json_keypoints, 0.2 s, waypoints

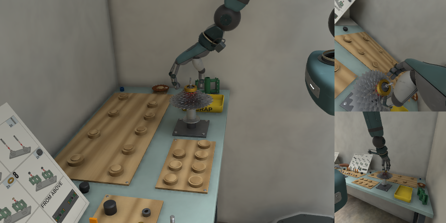R 499 -4 151, 1 0 -100, 100 -4 1, 55, tips 7 12 124, 24 81 126, 7 82 126. Base. Camera 329 952 533, 22 -87 -44, -97 -22 -5
{"arm": {"points": [497.3, -3.2, 270.6, 461.1, -2.3, 150.2, 536.1, -5.1, 151.0], "thumb": [6.7, 11.6, 123.7], "index": [24.1, 81.5, 125.8], "middle": [6.7, 81.8, 125.7]}, "base": [0.0, 0.0, 0.000]}

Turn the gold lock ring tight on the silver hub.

{"arm": {"points": [496.0, -1.0, 270.4, 457.2, 0.5, 150.2, 536.3, -2.3, 150.7], "thumb": [13.7, 9.6, 124.7], "middle": [6.6, 81.7, 125.7]}, "base": [0.0, 0.0, 0.001]}
